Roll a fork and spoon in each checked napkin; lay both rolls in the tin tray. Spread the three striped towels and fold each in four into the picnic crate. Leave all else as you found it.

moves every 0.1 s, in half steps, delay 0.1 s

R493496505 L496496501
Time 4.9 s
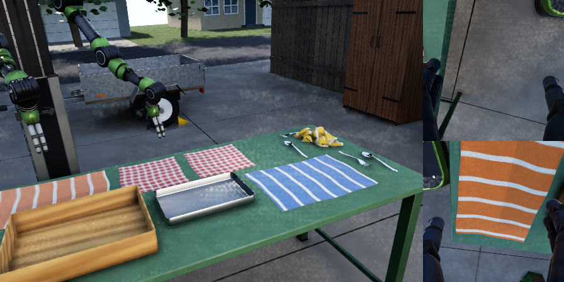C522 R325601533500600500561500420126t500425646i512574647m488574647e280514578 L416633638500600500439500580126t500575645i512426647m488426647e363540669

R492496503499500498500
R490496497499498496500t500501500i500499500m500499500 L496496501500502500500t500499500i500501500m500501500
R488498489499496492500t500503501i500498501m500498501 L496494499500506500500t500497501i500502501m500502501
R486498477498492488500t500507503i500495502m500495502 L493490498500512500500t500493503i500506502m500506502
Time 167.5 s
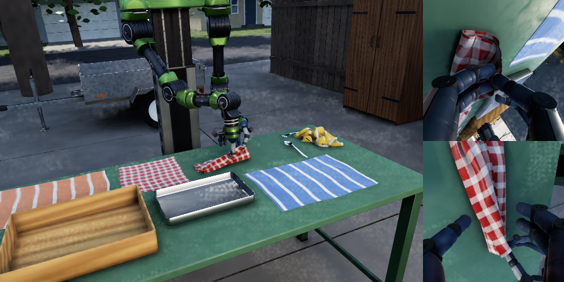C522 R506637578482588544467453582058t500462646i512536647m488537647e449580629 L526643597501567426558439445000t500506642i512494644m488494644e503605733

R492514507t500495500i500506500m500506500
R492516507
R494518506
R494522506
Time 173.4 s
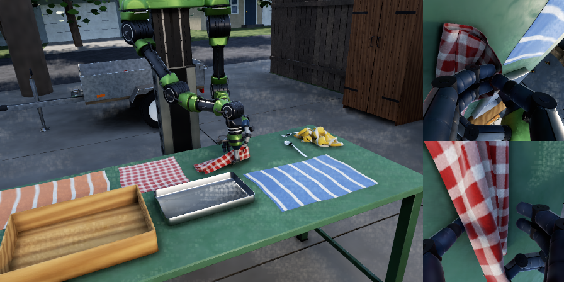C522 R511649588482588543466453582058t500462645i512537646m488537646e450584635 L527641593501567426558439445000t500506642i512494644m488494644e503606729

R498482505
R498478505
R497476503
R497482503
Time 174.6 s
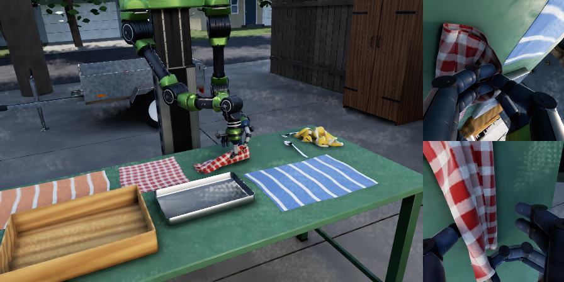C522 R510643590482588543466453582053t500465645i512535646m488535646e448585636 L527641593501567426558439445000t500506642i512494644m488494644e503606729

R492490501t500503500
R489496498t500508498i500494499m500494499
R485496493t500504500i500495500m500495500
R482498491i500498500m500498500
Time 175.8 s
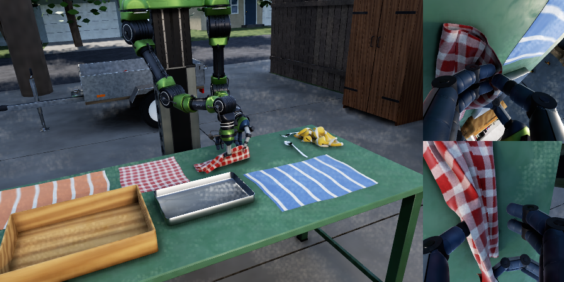C522 R502642585482588544466453582030t500477644i512524646m488524646e444588636 L527641593501567426558439445000t500506642i512494644m488494644e503606729

R472502487t500500501i500498501
R472504487i500498499
R473504488t500506499i500495499m500494499
R478502491t500499500i500499500m500499500
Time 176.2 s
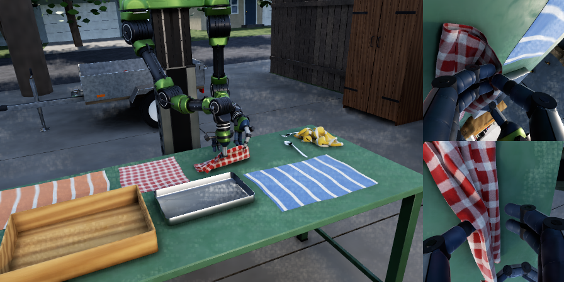C522 R498643583482588544466453582028t500477645i512522646m488523646e442589635 L527641593501567426558439445000t500506642i512494644m488494644e503606729

Ri500501501
Rt500497501i500502501
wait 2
R498498501t500501500i500499500
R497500499t500504499i500496499m500498500
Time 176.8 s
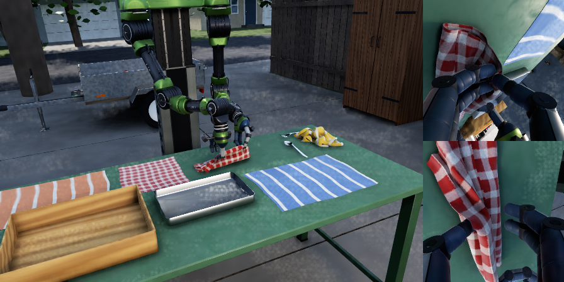C522 R496643582482588544467453582028t500477646i512522647m488521646e440589635 L527641593501567426558439445000t500506642i512494644m488494644e503606729

R497500497t500503500i500496500
R496502495t500505500i500495500m500492500
R498502494i500496500m500496500
R498502494t500505500i500495500m500496500
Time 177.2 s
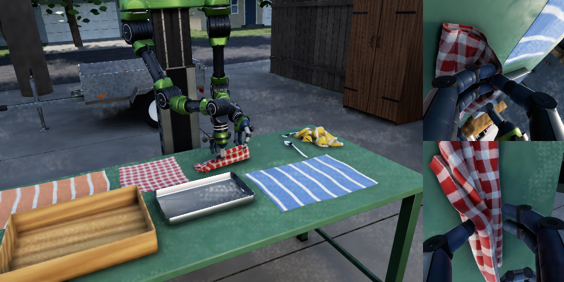C522 R495643581482588544467453582019t500481645i512517647m488517646e441589635 L527641593501567426558439445000t500506642i512494644m488494644e503606729

R498502494t500505500i500495500m500496500
R497504492t500505500i500495500
R500504494t500505500i500495500m500496500
R500502494t500505500i500495500m500496500
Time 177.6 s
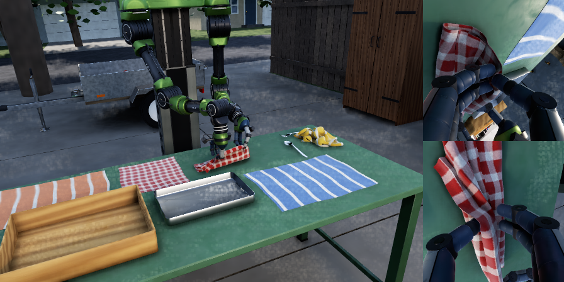C522 R495644580482588544467453582008t500487645i512512647m488513646e441588634 L527641593501567426558439445000t500506642i512494644m488494644e503606729

Rt500505500i500495500m500496500
Rt500505500i500495500m500496500
R498500501t500505500i500495500m500496500
Rt500505500i500495500m500496500
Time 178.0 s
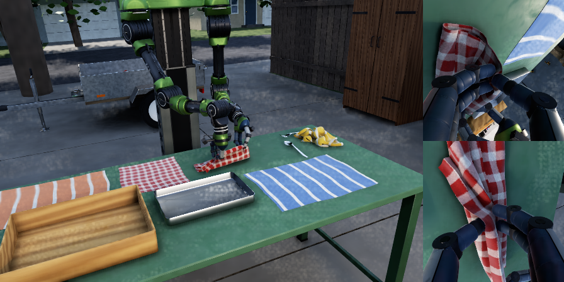C522 R495644579482588544467453582000t500493645i512506647m488509646e441588633 L527641593501567426558439445000t500506642i512494644m488494644e503606729

Rt500505500i500494500m500495500
Rm500495500
Rt500502499m500495500
Rt500505498i500494498m500498499
Rt500511495i500490495m500494497
Rt500516492i500486493m500490495
Rt500518490i500485492m500488494
Rt500518491
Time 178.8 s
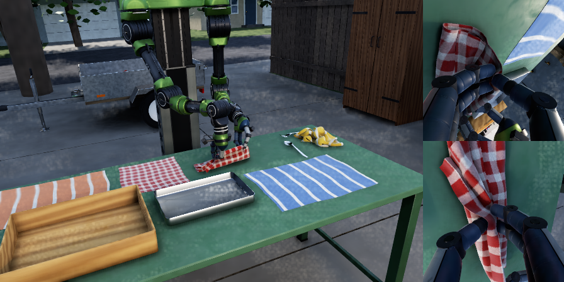C522 R495644579482588544466453582000t500495646i512504648m488504647e441588633 L527641593501567426558439445000t500506642i512494644m488494644e503606729

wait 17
R499496503496500499500
R497496503490500497500 L499498503
R496494506482500491500 L498498505
R493492509473500488500 L498498507
R492490513468500486500 L496500508
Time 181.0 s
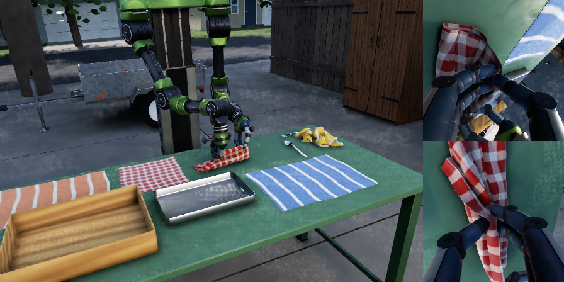C522 R495644579483590540466457584000t500496646i512504648m488505647e440590635 L527641593500567426558439445000t500506642i512494644m488494644e503606729

R492488513465500485500 L497500510
R492490513465500485500 L497500510
R492492513465500485500 L497500510
R492496513463500485500 L496502508
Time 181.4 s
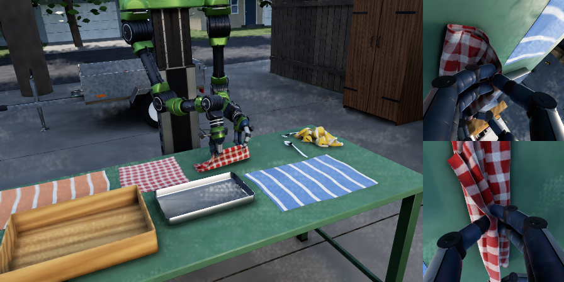C522 R495643580491597521463477590000t500496646i512504648m488505647e433597645 L527641594501567426558439445000t500506642i512494644m488494644e503606730

R493498515463500485500 L496502508
R493498515463500485500 L496500508
R493498515465500485500t500516492 L497500510
R493500515465500485500 L495500510
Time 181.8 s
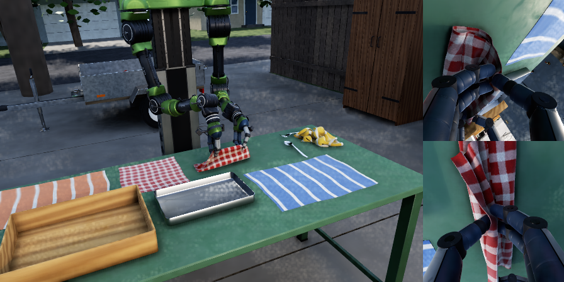C522 R494642582500600501462499593000t500496646i512504648m488505647e425602655 L527641595501567426558439445000t500506642i512494644m488494644e503606731

R493500515465500485500 L495502510
R491500518463500485500 L495502510
R491500518463500485500 L495502510
R492502520463500485500 L495502510
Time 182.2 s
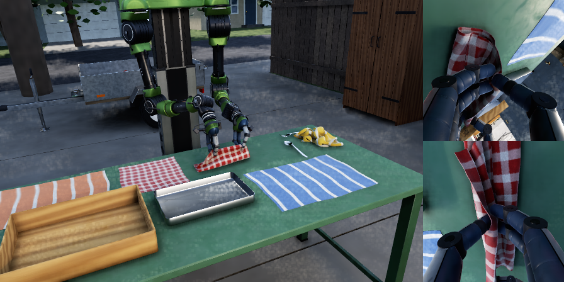C522 R493642584508598481463521591000t500496646i512504648m488505647e416605665 L526642597501567426558439445000t500506642i512494644m488494644e503605733

R492504520465500485500 L496502512
R492506520465500485500 L496502512
R492508520465500485500 L494504513
R493510522463500485500 L494504513
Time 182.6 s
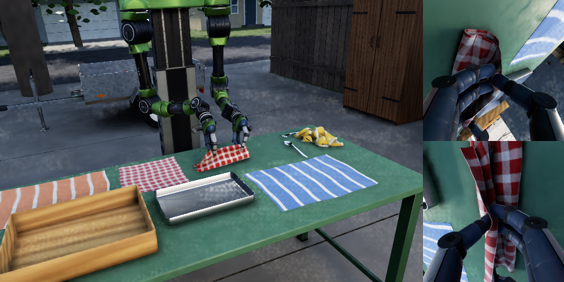C522 R492643586516591461466542584000t500496646i512504648m488505647e407607672 L526642599501567426558439445000t500506642i512494644m488494644e503605734

R493512522466500487500 L494506513
R494510519471500489500 L495506510
R496506514480498490500 L496504508
R499502509 L498502505
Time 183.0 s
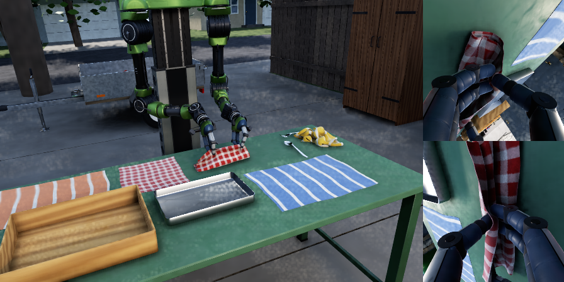C522 R491644589522580444470560574000t500497646i512504648m488505647e399607677 L525643600501567426558439445000t500506642i512494644m488494644e503605736

R498502505495500498500
hold
hold
hold
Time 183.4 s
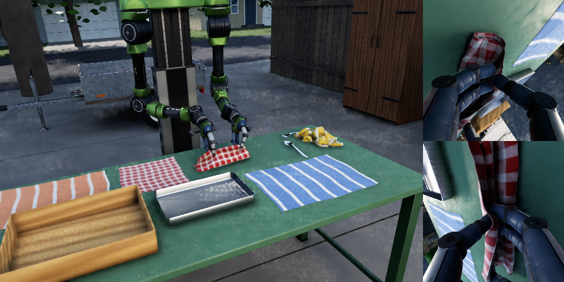C522 R491645590524577441471564571000t500497646i512504648m488505647e398607678 L525644601501567426558439445000t500506642i512494644m488494644e503605736

hold
hold
hold
hold
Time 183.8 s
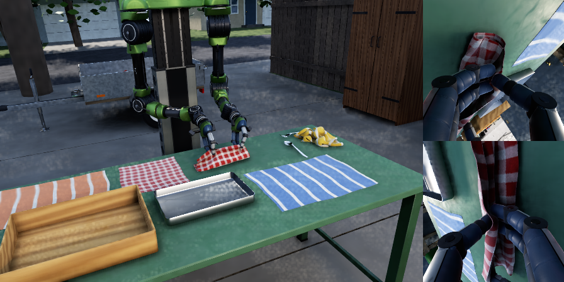C522 R491645590524577441471564571000t500497646i512504648m488505647e398607678 L525644601501567426558439445000t500506642i512494644m488494644e503605736

hold
hold
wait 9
R494504508497500499500 L496502508
R490510514495500498500 L495506510
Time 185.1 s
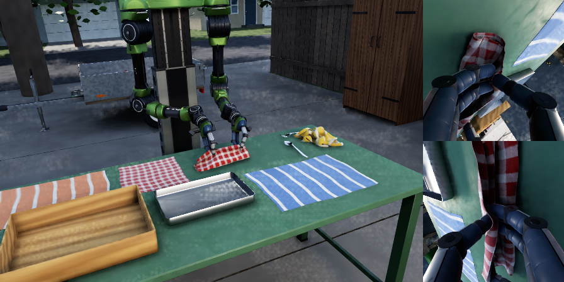C522 R491645590524577440471564571000t500497646i512504648m488505647e398607678 L525644601501567426558439445000t500506642i512494644m488494644e503605736

R488516519493500498500 L494510513
R488516519 L494510513
R489520517 L496512512
R489520512499500498500 L496512512
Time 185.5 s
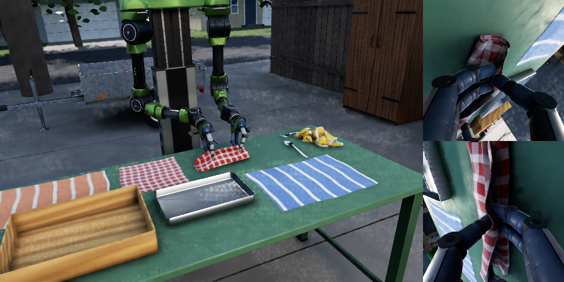C522 R489647592525575438472567569000t500497646i512504648m488505647e395607679 L524645602501567426558439445000t500506642i512494644m488494644e503604738

R493516509
hold
hold
hold
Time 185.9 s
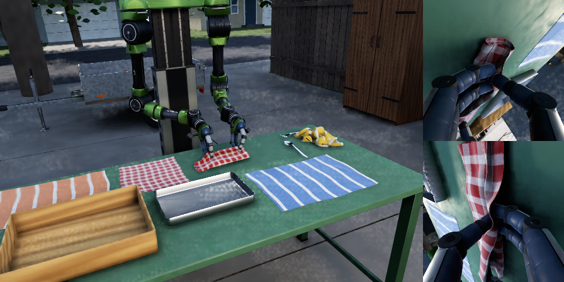C522 R489650594525574438472567569000t500497646i512504648m488505647e394606680 L523647603501567426558439445000t500506642i512494644m488494644e503604739

hold
hold
hold
hold
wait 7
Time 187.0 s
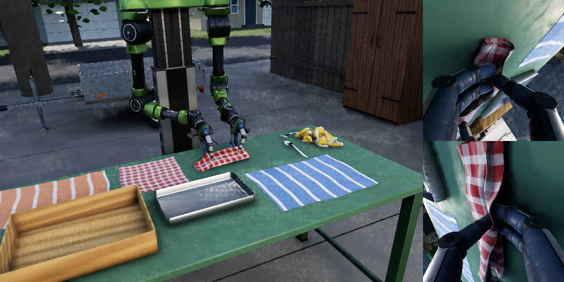C522 R488650594525574438472567569000t500497646i512504648m488505647e394606680 L523647603501567426558439445000t500506642i512494644m488494644e503604739

hold
hold
hold
hold
hold
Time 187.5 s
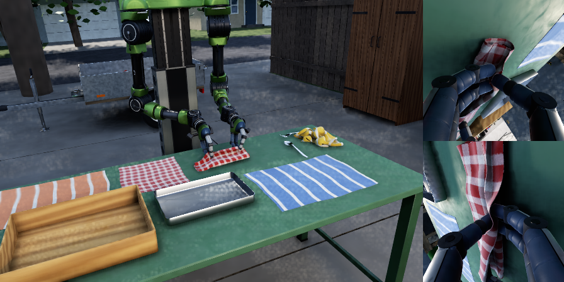C522 R488650594525574438472567569000t500497646i512504648m488505647e394606680 L523647603501567426557439445000t500506642i512494644m488494644e503604739

hold
hold
hold
hold
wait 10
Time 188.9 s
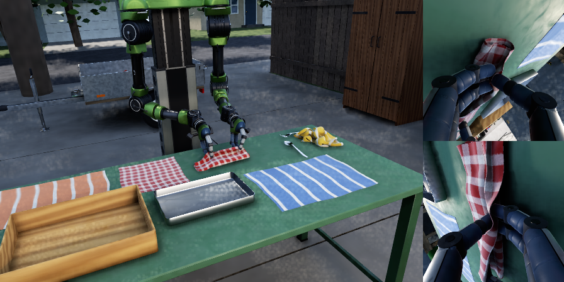C522 R488650594525574438472567569000t500497646i512504648m488505647e394606680 L523647603501567426557439445000t500506642i512494644m488494644e503604739

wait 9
R498498501t500515492m500489495 Lt500494498
R498496501t500511494i500489495m500492496 Lt500498499i500502499m500502499
Rt500497498i500502498m500503499 Lt500507502i500494501m500494501
R498496501t500487500i500511499m500511500 L499498504t500513503i500489502m500489502
Rt500485500i500513499m500513500 Lt500514503i500488502m500489502
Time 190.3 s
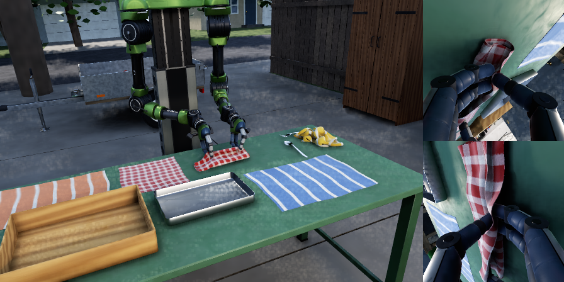C522 R488649594525574438472567569000t500495645i512505647m488506646e394606680 L523647603501567426558439445000t500509643i512491645m488491645e503604739

Rt500487501i500512500 L499498503t500509502i500492501
Rt500495500i500505500m500505500
Rt500498500i500503500m500502500 Lt500502500i500497500m500497500
Ri500501500 Lm500498500
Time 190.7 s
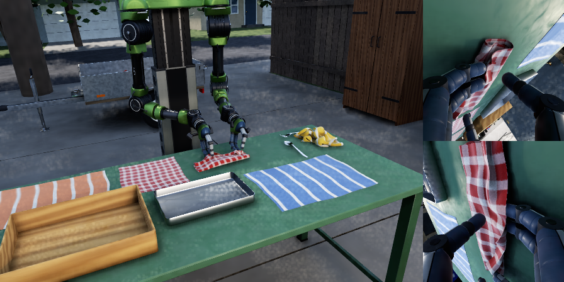C522 R488649594525574438472567569019t500481645i512517647m488517646e394606680 L523647604501567426558439445021t500520645i512482646m488482647e503604739

Lt500501500
hold
R499498503 L497498503
R496498508 L494500508
R493498515 L491502516
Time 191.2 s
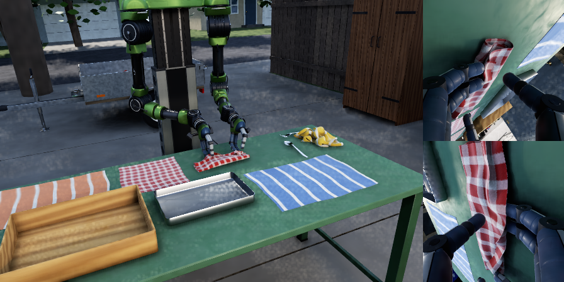C522 R488649594525574438472567569020t500481645i512518647m488518646e394606680 L523647604501567426558439445024t500521645i512480646m488480647e503604739

R487498524 L486504526
R483498529t500499500i500501500m500502500 L482504534t500501500i500499500m500499500
R480498533 L481502536
R482496532t500496500i500504500m500504500 L481500536t500503500i500497500m500497500
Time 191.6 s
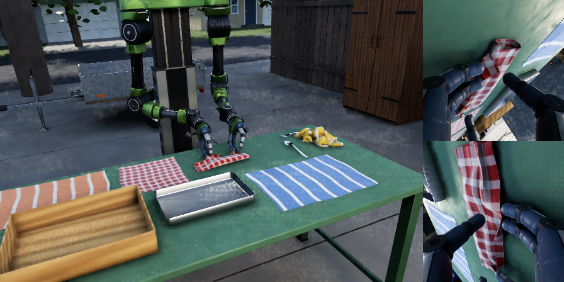C522 R486649597525574438472567569021t500480645i512518647m488519646e391606681 L521648608501567426558439445025t500521645i512479646m488480647e503603742

R481494530 L483496536i500498500
R482490528t500496500i500504500m500504500 L482496534t500504500i500496500m500496500
R482482521503500501500t500496500i500504500m500504500 L483488529
R483474517505500502500t500496500i500504500m500504500 L484480527t500504500i500496500m500496500
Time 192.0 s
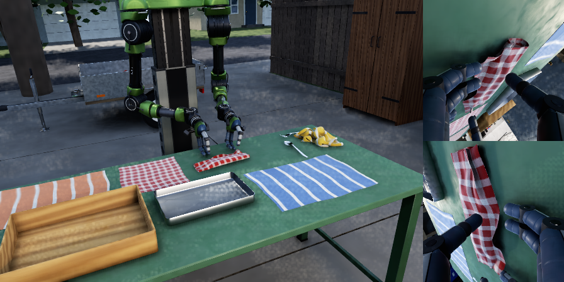C522 R483648602525574438472567569029t500476645i512522647m488522646e387605682 L518647614501567426558439445031t500525645i512476646m488476647e504602748

R483460512508500504500t500495500i500505500m500505500 L485468522t500504500i500496500m500496500
R484454510510500505500 L485460518
R487462507 L489468512
R494478502505498502500 L494480506
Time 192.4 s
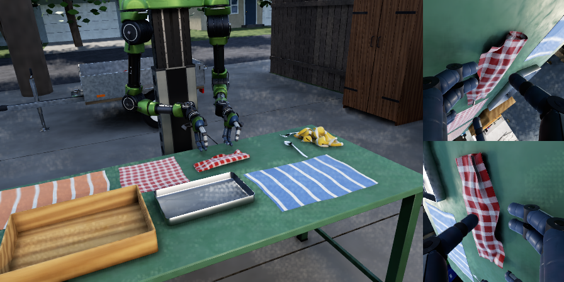C522 R481642604524578442471563572039t500471646i512527647m488527647e384605684 L516642617501567426558439445039t500529645i512472647m488472647e505600752

R498492501
hold
hold
R502494495505502502500t500498500i500502500m500502500 L503496503502502499500t500501500m500499500
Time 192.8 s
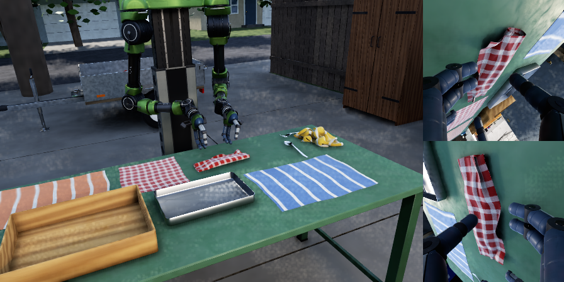C522 R480640604524579443470562573040t500471646i512528647m488528647e383604684 L516641617501567426558439445040t500529645i512472647m488472647e506599753

R509490488510502505500t500496500i500504500m500504500 L508490506508502497500t500503500i500497500m500497500
R520484478518500509500t500495500i500506500m500506500 L518482509513504495500
R530480470525500510500i500504500m500504500 L525474510519506493500t500503500i500496500m500497500
R537478466530498513500t500494500i500506500m500506500 L530470513523506492500
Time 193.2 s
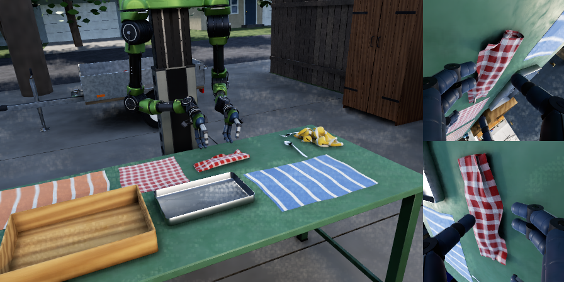C522 R482639602521583448468556577048t500467646i512532647m488532647e386605683 L517639618501571429556441442045t500532645i512470647m488470647e505599754

R538480463532498514500t500496500i500504500m500504500 L531468515525506491500t500502500m500498500
R539486465532498514500t500495500i500506500m500505500 L529468517526506491500
R539490465532498514500i500504500 L528468518526506491500
R539496465532498514500t500496500i500504500m500504500 L526466520527504493500
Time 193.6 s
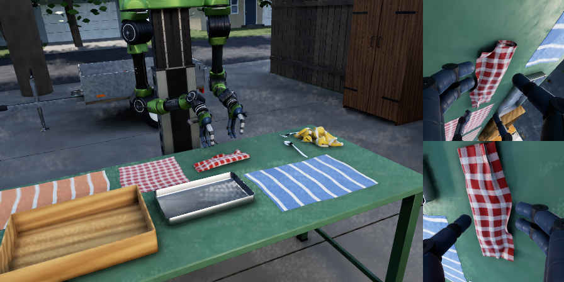C522 R488637596514592464464539585059t500462646i512537647m488537647e400607677 L523634621502580440551447432049t500534645i512468647m488468647e501600752

R541502465535498515500t500496500i500503500m500504500 L526464520527500493500
R541508465538496516500 L527464522528496494500
R541512466537496515500i500502500 L528464524528492494500
R534516471532498514500 L524468521524490496500
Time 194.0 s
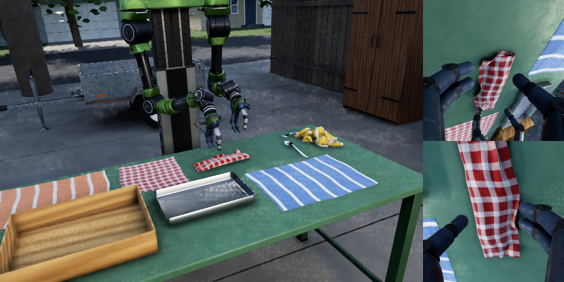C522 R495638591506598484460518590066t500458646i512541647m488541647e415606667 L527629625505588452550456425049t500534645i512468647m488467647e499601749

R528518477525498510500m500501500 L521474518521490495500
R519520487517500507500 L515482514517492494500
R511520494510500503500 L510488509513496495500
R505520496 L505494507509498495500
